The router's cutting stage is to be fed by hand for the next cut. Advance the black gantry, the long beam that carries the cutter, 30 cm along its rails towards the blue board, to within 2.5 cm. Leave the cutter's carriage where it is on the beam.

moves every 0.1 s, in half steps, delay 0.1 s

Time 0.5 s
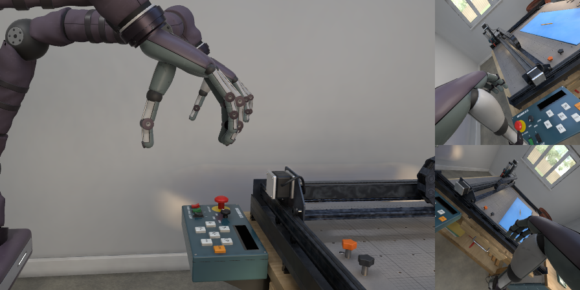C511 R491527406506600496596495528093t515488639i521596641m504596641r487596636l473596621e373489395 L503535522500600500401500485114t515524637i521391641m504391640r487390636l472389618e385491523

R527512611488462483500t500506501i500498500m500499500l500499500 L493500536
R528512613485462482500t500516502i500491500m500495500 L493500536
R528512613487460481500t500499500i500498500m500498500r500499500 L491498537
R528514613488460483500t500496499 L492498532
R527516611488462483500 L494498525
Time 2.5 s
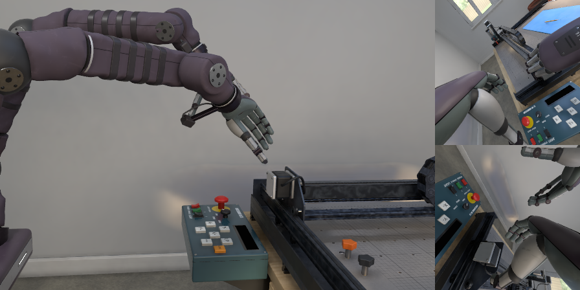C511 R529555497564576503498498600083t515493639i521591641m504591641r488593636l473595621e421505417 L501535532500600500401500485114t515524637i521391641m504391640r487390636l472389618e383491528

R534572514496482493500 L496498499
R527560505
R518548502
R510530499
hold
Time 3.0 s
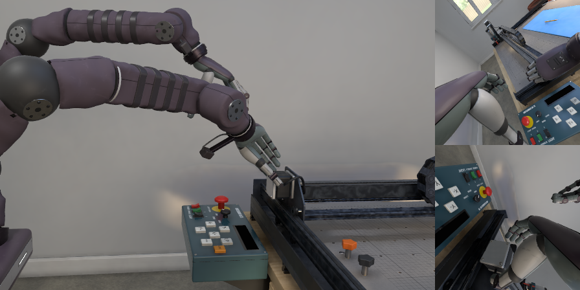C511 R536568499566575507490500599083t515493639i521591641m504591641r488593636l473595621e429513418 L501535532500600500401500485114t515524637i521391641m504391640r487390636l472389618e383491528

hold
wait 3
R496496501
R496494499 L497496499
hold
hold
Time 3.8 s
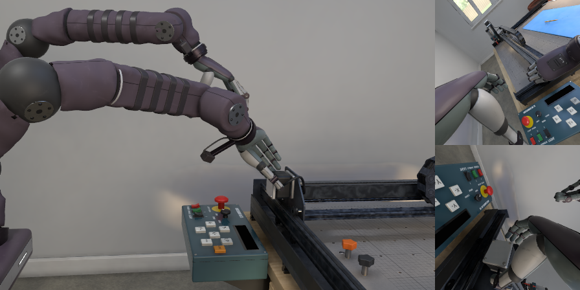C511 R536568499566575507490500599083t515493639i521591641m504591641r488593636l473595621e429513417 L501535532500600500401500485114t515524637i521391641m504391640r487390636l472389618e383491528

hold
Rt500508500i500493500m500493500r500493500l500493500
Rt500513500i500488500m500488500r500488500l500488500
R498498501t500512500i500488500m500488500r500488500l500488500
Rt500511500i500488500m500488500r500488500l500488500
Rt500508500i500495500m500495500r500495500l500495500
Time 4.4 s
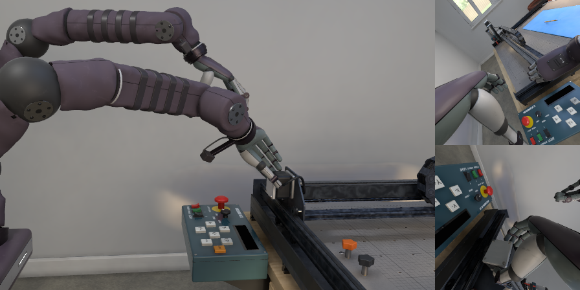C511 R536568499566575507490500599057t515505639i521577641m504578641r488579636l473581621e429513417 L501535532500600500401500485114t515524637i521391641m504391640r487390636l472389618e383491528

Rt500495500i500495500m500495500r500495500l500495500
Rt500503500i500496499m500498499r500494500l500495500
Rt501519498i499489497m500494498
Rt502535495i499483495m500492497
Rt502537493i499482495m500491497r500494498
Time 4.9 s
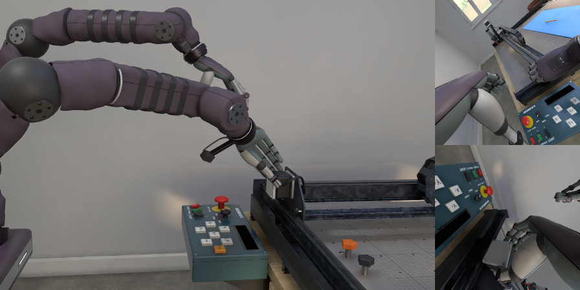C511 R536568499566575507490500599050t515507640i521572640m504573640r487573636l473573621e429513417 L501535532500600500401500485114t515524637i521391641m504391640r487390636l472389618e383491528

R499498496t502539492i499478494m500486497l500496500
R501498485t502537492l500495500
R504498467t502533493i500480495m500488497
R508498438t502529495i500482496r501495499
R513500409t501522497i500483496m500489497r501495499 L497498499
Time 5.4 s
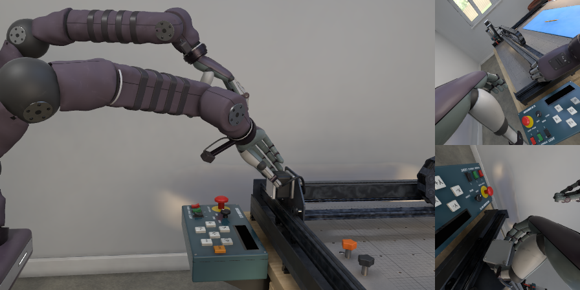C511 R536568498566575508489500599049t516511640i521574641m504575641r487574636l473568621e429513416 L501535533500600500401500485114t515524637i521391641m504391640r487390636l472389618e383491528

R519500377t500515498i499484496m500488497r501497499
R524502352t500508498i499484496m500488497r501497499 L497498492
R524502342t500503499i500485497m500488497r501498499
R525502339t500503499
R524502346t501510499i500479496m500484497 L499498496
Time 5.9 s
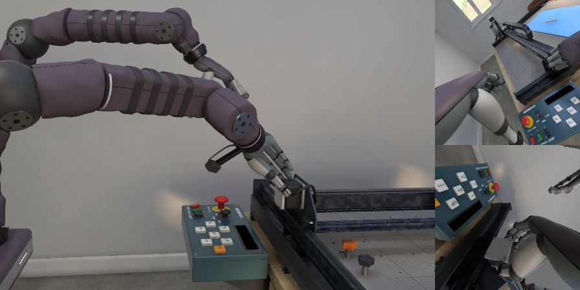C511 R539567473566574509488499599051t515515639i521580642m504581642r486578636l473568621e427515400 L501535532500600500401500485114t515524637i521391641m504391640r487390636l472389618e383491528

R523502351t501521496i499474494m500481495r501496499 L497498499
R523502357t502525495i499472493m500480495 L498498501
R522502355t502524495
R524502352t502522495i499473493m500481495
R524502352t501520496i499474494
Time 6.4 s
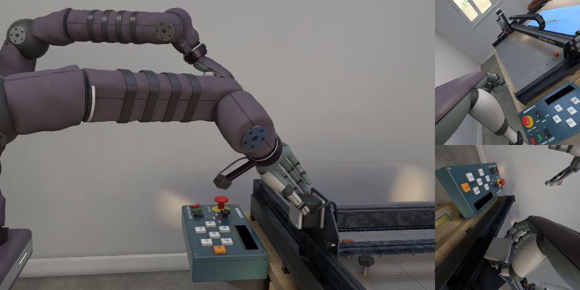C511 R543567449566574509488499599049t516517639i522580642m504581642r487579636l473568621e425518391 L501535533500600500401500485114t515524637i521391641m504391640r487390636l472389618e383491528

R520502362t501519496i499475494m500481495r501496500
R519502375t501518496
R514502400t501517497i499476495m500482496r501497500
R511502422t501517497m500483496
R508502449t501517497i499477495
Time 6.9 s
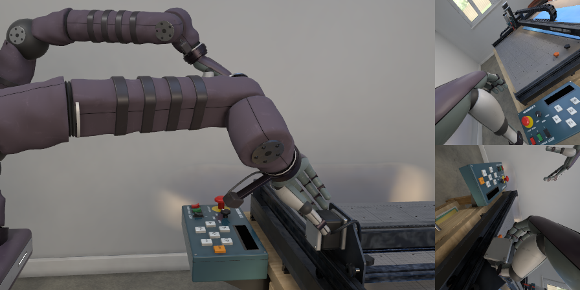C511 R546567427566574509488499599049t516515639i522579642m504580642r487578636l473568621e425523384 L501535532500600500401500485114t515524637i521391641m504391640r487390636l472389618e383491528

Rt501517497i499479495m500484496
Rt501517497m500485496 L497498499
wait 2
R501502489t500512498i499486497m500490498
R500502494t500504500i500496500m500497500r500499500
R499502498t500499500i500502500m500501500r500502500l500501500
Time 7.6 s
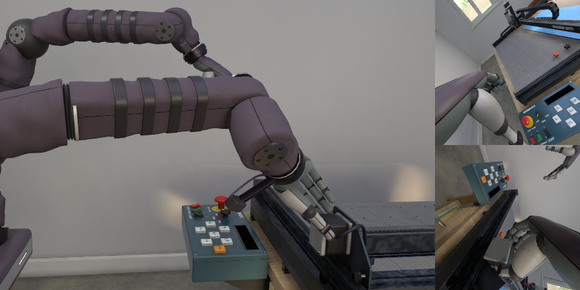C511 R547567424566574508489499599050t516514639i522578642m505579642r487577635l473568621e425524383 L501535532500600500401500485114t515524637i521391641m504391640r487390636l472389618e383491528

R499502503t500497500i500504500m500504500r500504500l500504500 L498498501
R498502507t500494500i500505500m500505500r500506500l500507500
R499500509t500481500i500516499m500515499r501516500l500525500
R496484508t500471500i499521499m500521499r501525501l500532500
R495468504t500478500i499515499m500514499r500517500 L496498501
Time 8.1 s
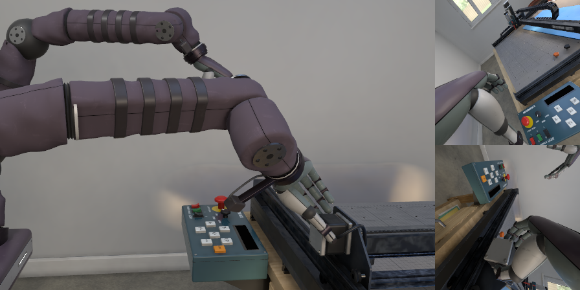C511 R547568424566575507490500599066t515505640i522587642m505587642r487585635l473579621e425523383 L501535532500600500401500485114t515524637i521391641m504391640r487390636l472389618e383491528

R494442500i499505499r500507500
R491422499
R485404499
R476394498m499500499
R463392496
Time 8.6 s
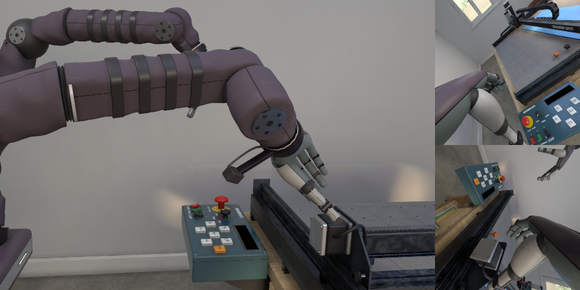C511 R545553424566575507490500599102t515484640i521601641m505601641r488602636l473604621e423518387 L501535532500600500401500485114t515524637i521391641m504391640r487390636l472389618e383491528

R452396495
R447414493
R451436493
R467464496
R483482499
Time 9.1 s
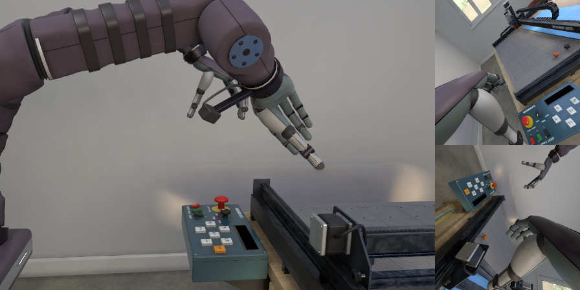C511 R536534423566574507490500600102t515484640i521601640m504601640r488602636l473604621e415510387 L501535532500600500401500485114t515524637i521391641m504391640r487390636l472389618e383491528

hold
hold
hold
hold
hold
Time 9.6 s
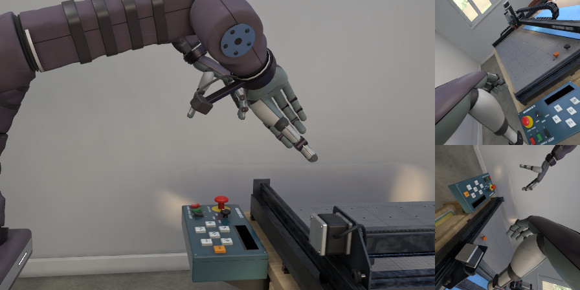C511 R535533423566575507490500599102t515484640i521601640m504601640r488602636l473604621e415510387 L501535532500600500401500485114t515524637i521391641m504391640r487390636l472389618e383491528

hold
hold
hold
hold
